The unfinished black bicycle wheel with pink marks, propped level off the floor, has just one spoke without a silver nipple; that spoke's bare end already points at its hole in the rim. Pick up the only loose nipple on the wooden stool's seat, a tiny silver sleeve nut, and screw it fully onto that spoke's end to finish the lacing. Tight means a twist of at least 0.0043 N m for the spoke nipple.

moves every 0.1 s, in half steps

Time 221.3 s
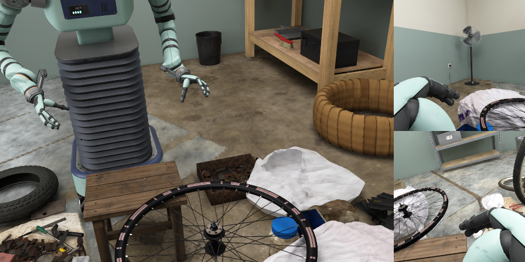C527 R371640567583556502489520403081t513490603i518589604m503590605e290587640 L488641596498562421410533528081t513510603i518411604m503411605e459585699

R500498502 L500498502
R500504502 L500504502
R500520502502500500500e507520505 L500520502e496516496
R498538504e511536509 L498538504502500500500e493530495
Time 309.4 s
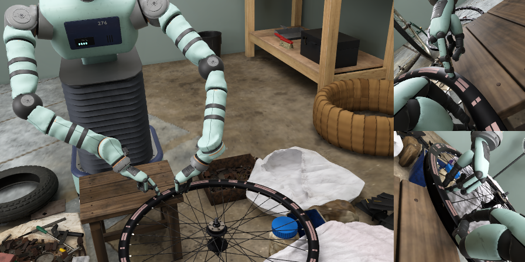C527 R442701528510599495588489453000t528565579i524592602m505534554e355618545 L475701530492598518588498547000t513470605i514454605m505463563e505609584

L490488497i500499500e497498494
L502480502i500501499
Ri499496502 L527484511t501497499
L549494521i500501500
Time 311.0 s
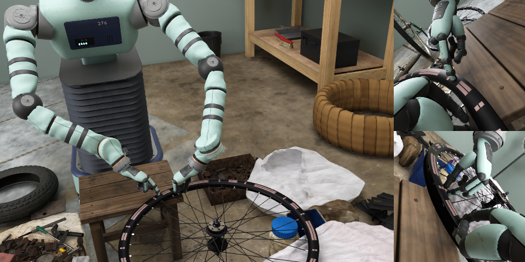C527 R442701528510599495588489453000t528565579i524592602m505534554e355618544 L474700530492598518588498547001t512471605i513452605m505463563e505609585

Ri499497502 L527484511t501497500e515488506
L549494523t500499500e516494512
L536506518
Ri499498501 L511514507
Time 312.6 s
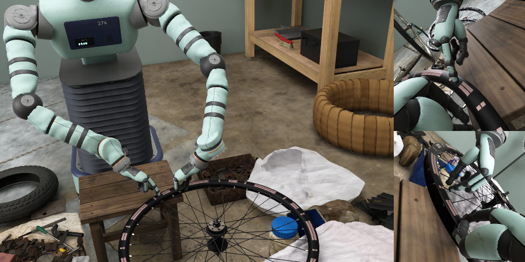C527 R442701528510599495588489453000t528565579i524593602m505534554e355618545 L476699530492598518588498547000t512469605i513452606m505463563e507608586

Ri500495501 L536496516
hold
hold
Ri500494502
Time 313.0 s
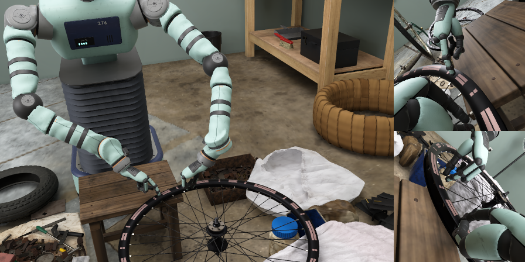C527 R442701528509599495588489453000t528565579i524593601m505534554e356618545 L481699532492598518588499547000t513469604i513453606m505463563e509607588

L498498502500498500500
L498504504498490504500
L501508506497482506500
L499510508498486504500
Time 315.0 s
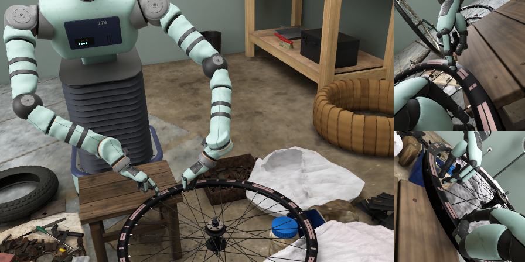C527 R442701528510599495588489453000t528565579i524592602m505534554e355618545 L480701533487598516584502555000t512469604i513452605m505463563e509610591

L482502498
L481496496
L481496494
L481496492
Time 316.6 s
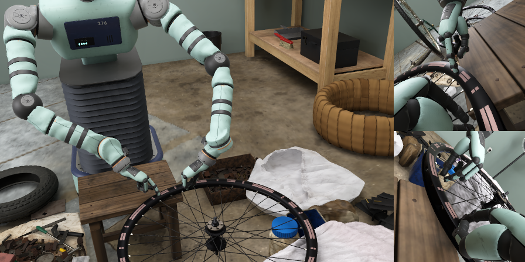C527 R442701528510599495588489453000t528565579i524592602m505534554e355618545 L481699533487598516584502555000t512469604i513452605m505463563e511609591

L483498492493510527500
L479500492492514531500t500503500
L479500494491512529500e424540467
L488504497494506519500e432528468
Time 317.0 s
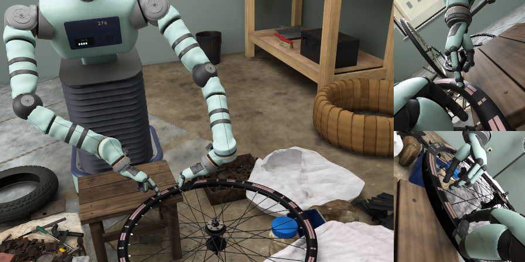C527 R442701528510599495588489453000t528565579i525592602m505534554e355618545 L476699531466593511585526546003t513472604i513449605m505463563e499616587

L493510505
L498510502
L498508502
L496504504
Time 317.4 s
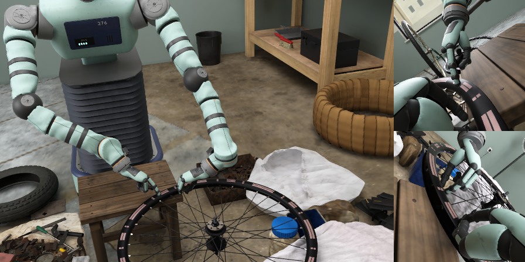C527 R442701528510599495588489453000t528565579i524592602m505534554e355618545 L476702531465593511585527546003t513472604i513449605m505463563e491618582

L498498504
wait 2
Ri499497501
hold
L496494504
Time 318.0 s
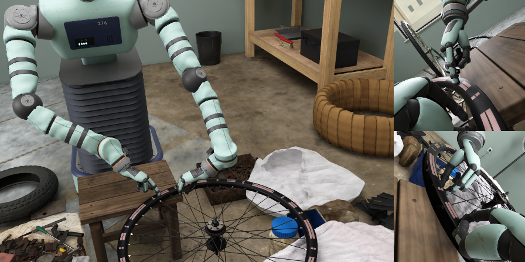C527 R442701528510599495588489453000t528565579i524593602m505534554e355618545 L476703531465593511585526546003t513472604i513449605m505463563e490618581

hold
hold
Ri500496501
hold
L498494502504502496500
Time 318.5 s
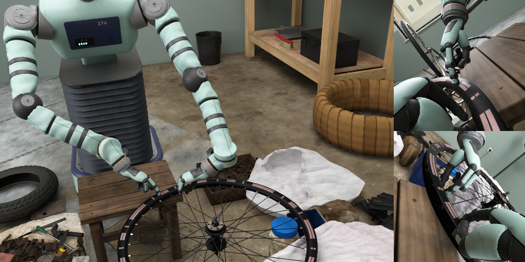C527 R442701528510599495588489453000t528565579i524593601m505534554e355618545 L476703531465593511585526546003t513472604i513449605m505463563e490618582

L496494504506502485500e532506533
Ri499495502 L495492507504502481500
hold
hold
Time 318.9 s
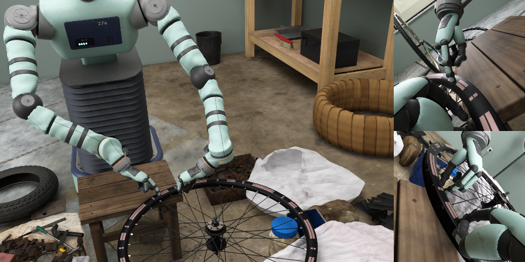C527 R442701528509599495588489453000t528565579i524593602m505534554e355618544 L476702532474596514587517546003t513472604i513449605m505463563e497619588

hold
hold
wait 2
Ri500495502 L496496504
hold
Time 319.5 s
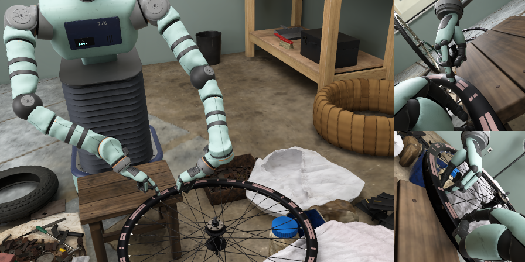C527 R442701528510599495588489453000t528565579i524593602m505534554e355618544 L475702532474595514587517545003t513472604i513449605m505463563e497619589

hold
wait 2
L500494500t500498500i500503500
Lt500496500i500505500
hold
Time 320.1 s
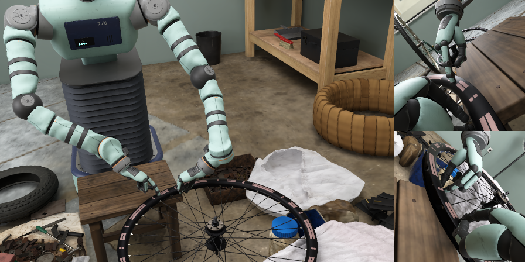C527 R442701528510599495588489453000t528565579i524592602m505534554e355618544 L475702532474595514587517545000t512470604i513452606m505463563e497619588

Lt500496500i500505500
Lt500496500i501505499
Ri499495502 Li500501499
Lt500496500
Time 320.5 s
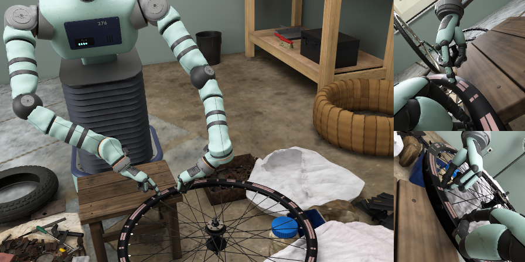C527 R442701528510599495588489453000t528565579i524592602m505534554e355618544 L475702532474595514587517546000t512466604i514454605m505463563e497619588

Lt500499500i500503499
Lt501496498i502508498m500500498
Lt501493497i502513496m500500497
Lt501491496
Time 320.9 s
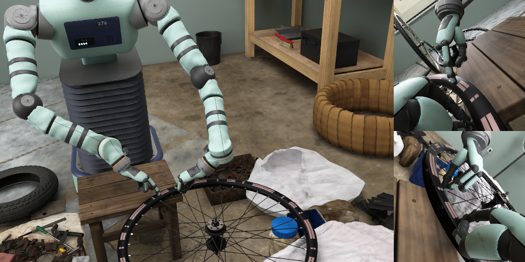C527 R442701528510599495588489453000t528565579i524592602m505534554e355618544 L475702531474595514587517546000t513464603i514457605m505463561e497618588

L498498504502500498500m500500497
L496500504506502485500t501498499i501505498m500500497
L494500503511504471500
Ri499495502 L494500501512504464500m500500497
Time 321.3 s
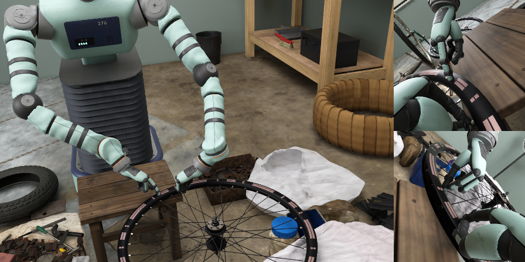C527 R442701528510599495588489453000t528565579i525592602m505534554e356618545 L475702532485597518589506545000t512464603i514458605m505463558e500617589

L494500501512504464500t501497499
L494500503512504466500m500500499
L494500503512504466500
Ri498495502 L494502501512504464500
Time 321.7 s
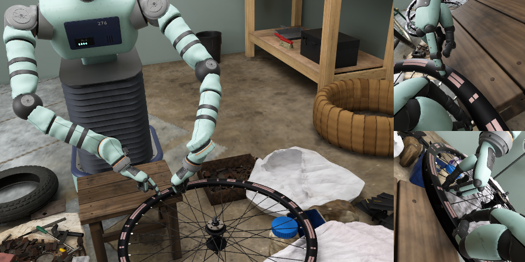C527 R442701529510599496588489453000t528565579i525592602m505534554e355618544 L475702532514595529588475541000t512464603i514458605m505463556e502612585

L496502500510504465500
L496500502507504473500
Ri497496501 L498500502506502483500
L500500502
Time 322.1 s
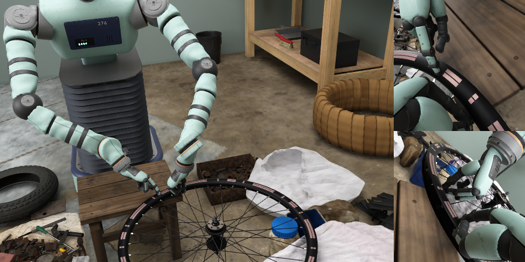C527 R442701529510599496588489453000t528565579i525592602m505534554e356618544 L474702531530590533583459538000t513464603i514458605m505463556e500610579

hold
Ri497495502
hold
L500496502
hold
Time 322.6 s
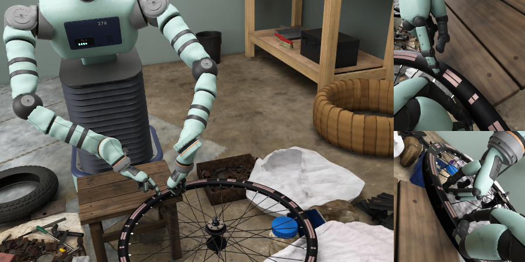C527 R442701529510599496588489454000t528565579i524593602m505534554e356618544 L474702531530589533583458537000t512464603i514458605m505463556e500610579

Ri497494502 L500498502
hold
L500496502
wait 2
Lt501497499i501505498
hold
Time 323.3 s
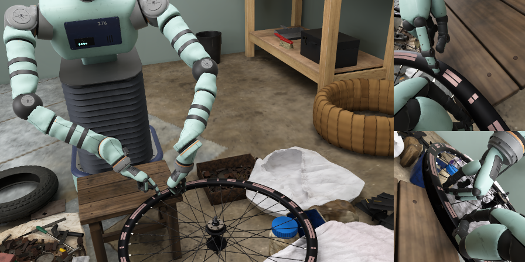C527 R442701529510599496588489454000t528565579i524592602m505534554e356618544 L474702531530589533583458537000t512465603i514457605m505463556e500609579

L500500502t501498499i501503499m500500501
Lt501503500i500498500m500500503
L502500502t500508501i499492501m500500505
Lt500509501i499490501m500500505
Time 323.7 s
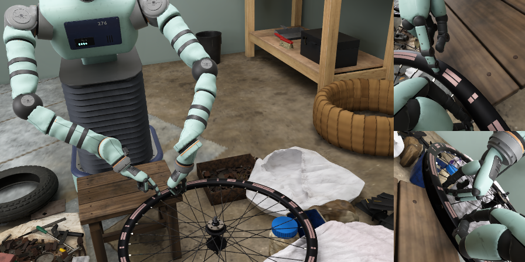C527 R442701529510599496588489454000t528565579i524592602m505534554e356618544 L475702531530589533583458537000t513467603i514455605m505463559e499610579

Li499492501
Li499496500
Lt500501500i499499500
Ri498494502
Lt500499500i500501500
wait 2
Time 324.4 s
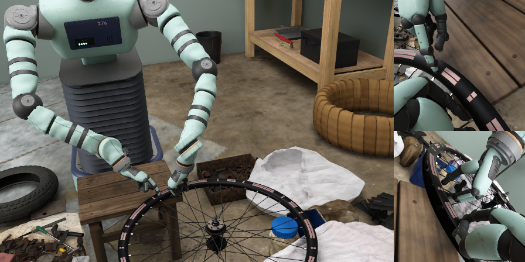C527 R442701528510599496588489453000t528565579i524592602m505534554e356618544 L475702531530589533583458537004t513473604i513448606m505463562e499610579

Ri499494502 L498498502
hold
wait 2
L500498504489496505500
L501498506477490513500
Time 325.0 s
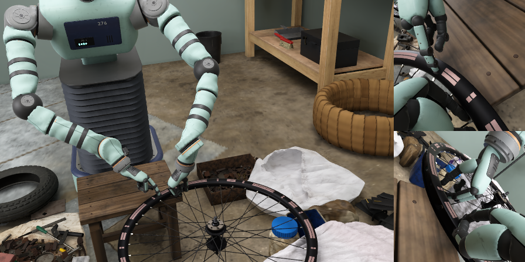C527 R442701528510599496588489453000t528565579i524592602m505534554e356618544 L475703532527592529583463542004t513473604i513449606m505463562e501610581

L503496506478490521500
L504496504485494528500
L506496501490496531500
L504496502490496533500
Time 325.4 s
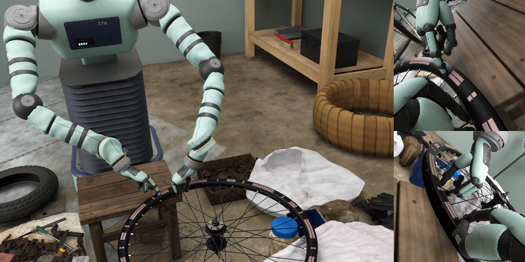C527 R442701528510599495588489453000t528565579i524592602m505534554e355618544 L475702532505598519586486549004t513473604i513449606m505463562e506612589

L504496504488496534500
L504498504488496534500
L504498504488496534500
Ri499495502 L504498504490496531500
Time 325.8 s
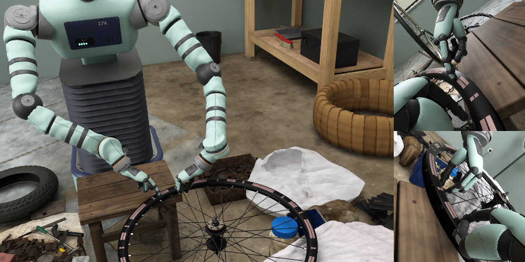C527 R442701528510599495588489453000t528565579i524592602m505534554e355618544 L475702532479597510585513552004t513473604i513449606m505463562e503618595

L502498504494498519500
L500496502497500506500
hold
L498498500
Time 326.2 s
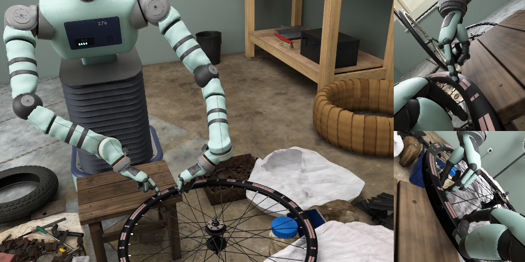C527 R442701528510599495588489453000t528565579i524592602m505534554e355618544 L476702532473596507583519552004t513473604i513449606m505463562e501620595

hold
hold
Ri500494501
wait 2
Ri499493502 L500494500
hold
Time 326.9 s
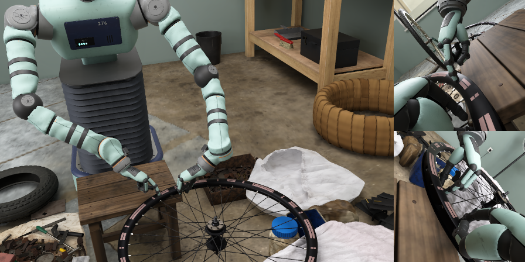C527 R442701528510599495588489453000t528565579i524592601m505534554e356618544 L476702532473596507583519552004t513473604i513449606m505463562e501620595

hold
L498496502
Ri499493503
hold
L498498504
Ri499494503 L497498506
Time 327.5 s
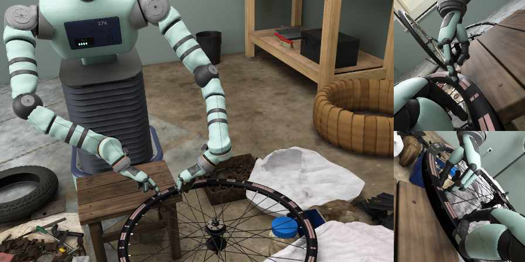C527 R442701528510599495588489453000t528565579i524592602m505534554e355618544 L475702532474596507584519551004t512473604i513449606m505463562e501620595

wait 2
Lt501500501
hold
Ri499494502
hold
Lt501494500i500505500
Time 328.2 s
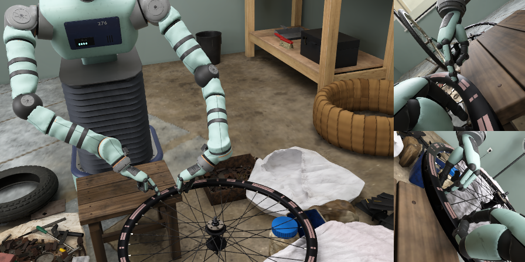C527 R442701528510599495588489453000t528565579i524592603m505534554e355618544 L475702532474596507584519552004t512472605i513449606m505463562e501620595

Ri499494501
Lt501493500i501505500
Ri500495501 Lt501494499i501506499
Ri500495501 L498496500503500494500t501495498
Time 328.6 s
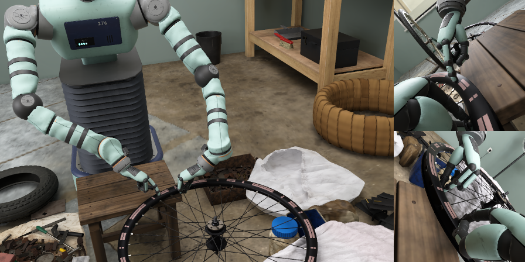C527 R442701528510599495588489453000t528565579i524592602m505534554e355618544 L475702532474596508584518552000t513466605i514454606m505463562e501620595

L498496498508502481500t501495498i501506498m500500498
Ri499495502 L496496498509504473500m500500497
Ri499494502 L494496499508504469500t500496499i501506498e518474480
L494496499510504469500m500500497
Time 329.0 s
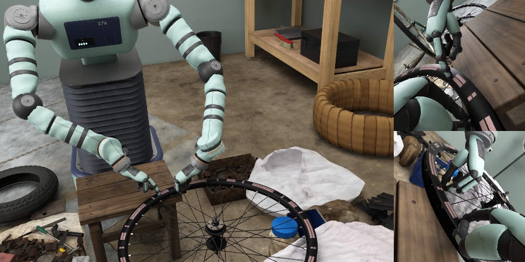C527 R442701528510599495588489453000t528565579i524592602m505534554e355618544 L475703532495599515587497550000t512465604i514455606m505463559e505616593

L494496499511504471500
L494496501509504471500t501495498i501507498m500500498
L494496501509504471500
Ri499494503 L496496498507502477500m500500499
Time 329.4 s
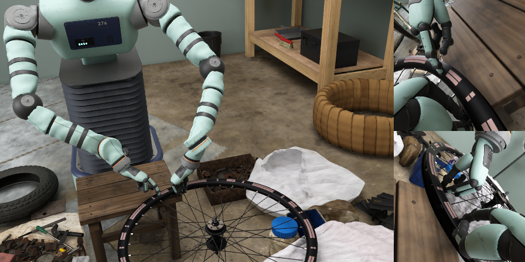C527 R442701528510599495588489453000t528565579i525592602m505534554e355618544 L475702532517596522585475547000t512465604i514455606m506463557e506611587

L498496500t502495498m500500499
L500496502502500498500m500500498
Ri498495502
Ri498496502 Lt501495499i501508497
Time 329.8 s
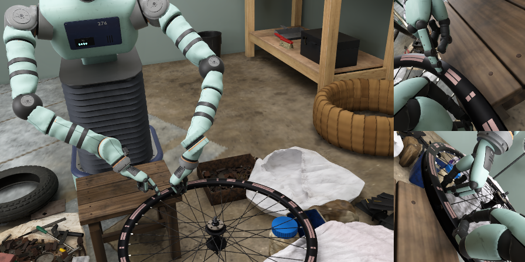C527 R442701528510599495588489453000t528565579i524592602m505534554e355618544 L475702532519595523584472546000t512465604i514455606m506463555e506610586

Ri498496501 Lt501494499i501509497
Ri499496501
Ri499496501 L498498500503500492500t502493498i501509497m500499499
Ri499495502 L496500500507502477500t502495498i501507497
L496498500507502477500t501498499i501504499
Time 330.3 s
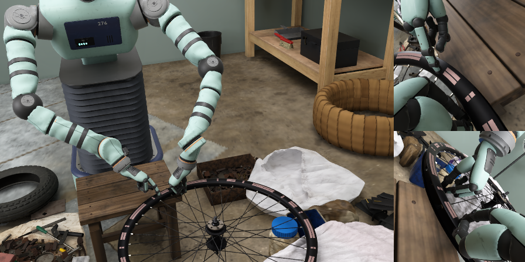C527 R442701528510599495588489453000t528565579i524593602m505534554e355618544 L475703532524594525583467545000t512465604i514455606m506463554e504609583

L498496498503502488500t499500500i500499500m500501501
Lt500501500i500499500
Ri499496501 L500496500t500502500i500498500
Lt500502500i500498500
Lt500503500i499497500
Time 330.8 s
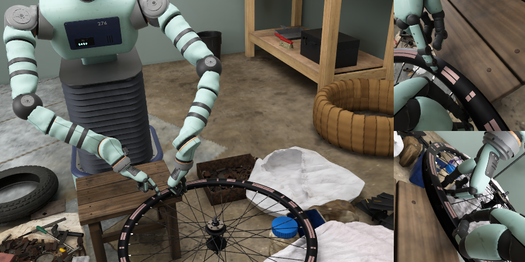C527 R442701528510599495588489453000t528565579i524592602m505534554e355618544 L475703532532591526580459544000t512466604i514452606m506463555e503608582

Ri499495502 Lt500506500i499495499m500500502
Lm500499503
Lt501504500i500497500m500500504
L498496502500500504500i500499500m500499503
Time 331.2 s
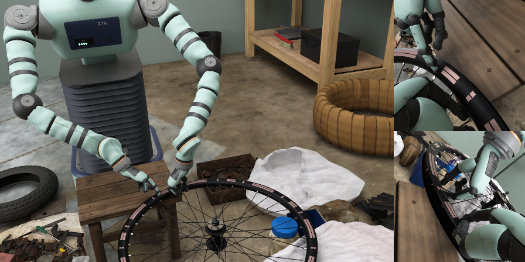C527 R442701528510599495588489453000t528565579i524593602m505534554e355618544 L475702532532591526580459544004t512472604i513448605m506463558e503608582

L498496504496498515500m500500502
L500496504491496527500m500500502
L504496504490496531500
L504496504490496531500
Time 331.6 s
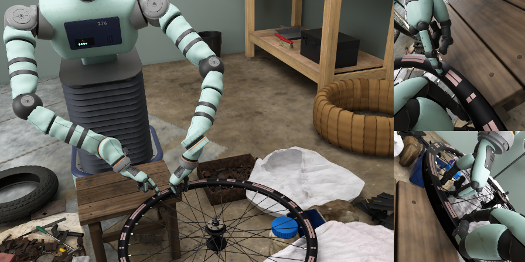C527 R442701528510599495588489453000t528565579i524593602m505534554e355618544 L475702532515596522585476547005t513473604i513448605m506463561e506611587

Ri498494501 L504498504490496533500m500500501
L504498504488496534500
L504498504488496532500m500500501
L504498504490496531500
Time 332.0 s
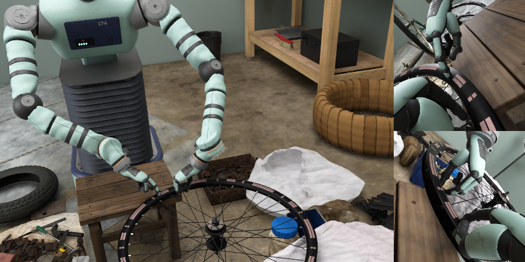C527 R442701528510599496588490453000t528565579i524592601m505534554e356618544 L475702532490599513586502551005t513473604i513448605m506463562e505616594

Ri499495502 L504498504490496531500t500501500
L504498504489496529500
L500498504494498517500
hold
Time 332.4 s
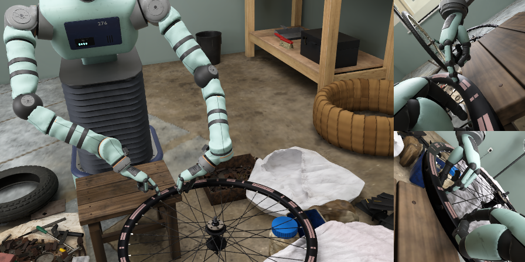C527 R442701528509599496588490453000t528565579i524593601m505534554e355618544 L475702532470595506583522552005t512473604i513448605m506463562e500620595

Ri500494503 L498496502500500500500
Lt501497500i500503500
Ri499493503 Lt501495500i500504500
Ri499494502 L498498502i501505500
Lt501495500i501505500
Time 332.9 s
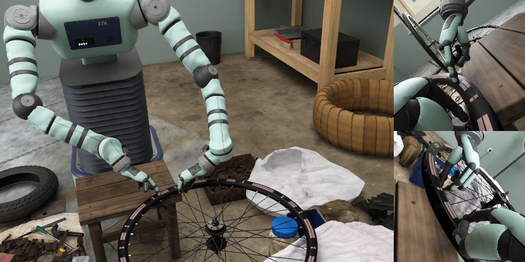C527 R442701528510599495588489453000t528565579i524592602m505534554e355618544 L475702532470595506583522552000t512470604i513451605m506463562e500620595

Lt500496500i500505500
Lt500496500i500505500
L498496500502500496500t500495500i500500499
L498496500504502485500t501497499i501505498
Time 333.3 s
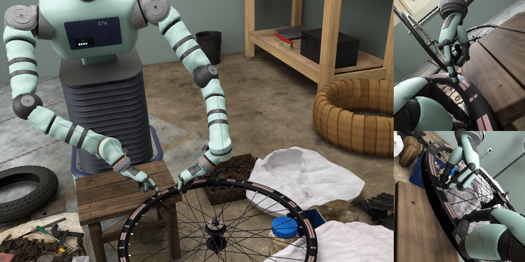C527 R442701528510599495588489453000t528565579i524592602m505534554e355618544 L475703532471595506583522552000t512467605i514454606m506463562e501620595

L496496498509504473500t501496498i501505498m500500498e521478490
L494494499510504467500t501497498m500500497
L496494498510504467500t501495498i501506498
Ri499495502 L494496499510504469500i501507498m500500497
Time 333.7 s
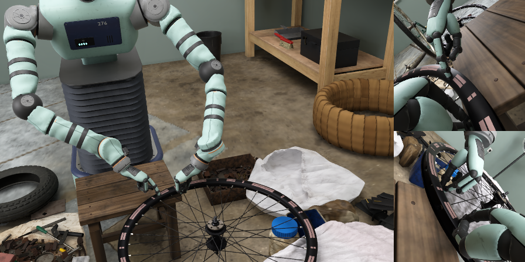C527 R442701528510599495588489453000t528565579i524592602m505534554e355618544 L475703532494599514586498550000t512466604i514455605m506463559e506615593

L494496499510504469500t501494498i501508497
L494496499510504469500t501493498i501509497m500500497
L494496501512504466500
L494498501512502466500m500500497
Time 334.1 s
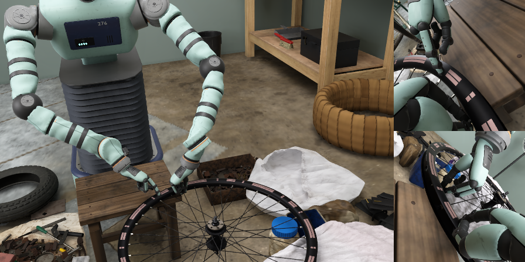C527 R442701528510599495588489453000t528565579i524592602m505534554e355618544 L475703532519596522584473546000t512465604i514455606m506463556e506609585

Ri499495501 L496498498509502471500t501495499i501506498m500500499e477484460
L498496498506502483500t500499499i500502499m500500501
Lt500501500i500499500
Lt500502500i500499500
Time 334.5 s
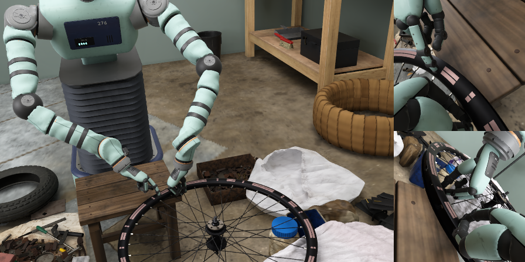C527 R442701528510599495588489453000t528565579i524592601m505534554e356618545 L475703532532591527580459544000t512466604i514454606m506463556e503607580

Lt500503500i500499500
Ri499494502 Lt500503500i500498500
Lt500505500i499495499m500500501
Li499495499m500500502
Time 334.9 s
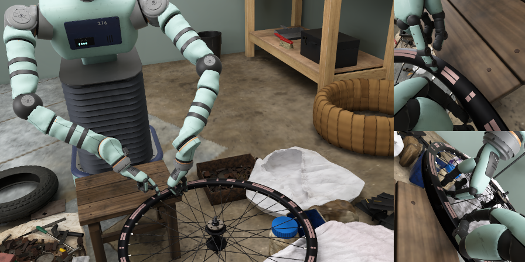C527 R442701528510599495588489453000t528565579i524592601m505534554e356618545 L475703532532591527580459544001t512470604i513451605m506463557e503607580

hold
Ri499493503 Lt501502500i500498500m500500502
hold
Lm499500502
Ri499494502
Lm500500502
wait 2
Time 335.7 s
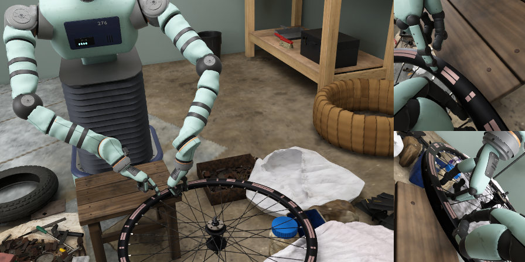C527 R442701528510599495588489453000t528565579i524592602m505534554e356618545 L475703532532591527580459544004t513473604i513448605m505463561e503607580

R498506500 L500496502495498513500m500500501
L500494504491496527500
R498506502i499495502 L502494504488496532500
R498506502 L504496504488496534500
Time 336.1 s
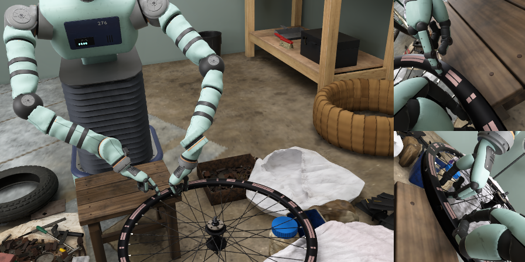C527 R442701528510599495588489453000t528565579i524591602m505534554e356618545 L474702532519595523584472547004t513473604i513448605m505463562e506609586

Ri500496502 L506498503490496533500
Ri500496501 L504498504490496531500
L504498504490496531500
Ri500497501 L504498504488496534500
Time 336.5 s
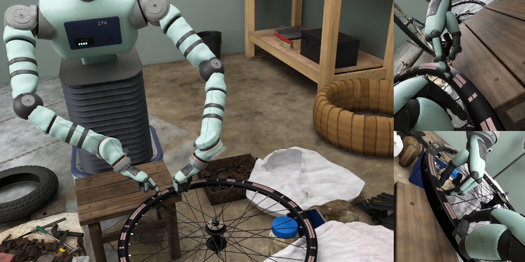C527 R442701528510599495588489453000t528565579i524591602m505534554e356618545 L475702532491599514586500551004t513473604i513448605m505463562e506615593

L504498504488496532500
L502498504489498529500
L500498504494498519500
hold
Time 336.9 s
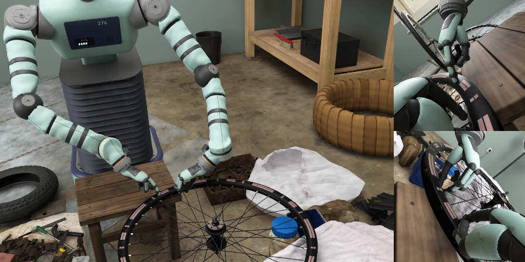C527 R442701528510599495588489453000t528565579i524592602m505534554e356618545 L475702532471595506582522552004t512473604i513448605m505463562e501620595

L498498502500500500500t501501501
Lt501499501i500501501
Ri500497501 Lt501496500i500503500
Lt501495500i500505500
